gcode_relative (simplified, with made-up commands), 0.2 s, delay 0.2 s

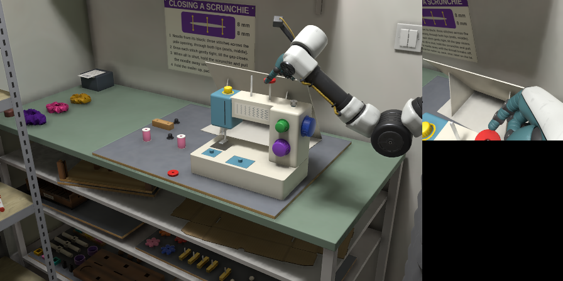R 567 -393 1129, 64 -8 -76, -12 -99 0, 18, tips 16 23 124, 15 70 125, 6 44 68, -10 42 60, -21 40 55. Base. Camera 260 964 1570, 32 -85 -42, -94 -34 -2

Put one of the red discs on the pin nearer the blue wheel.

G91 G1 X0.0 Y-1.8 Z-17.7 A0.0 B0.0 C0.0 S2.7
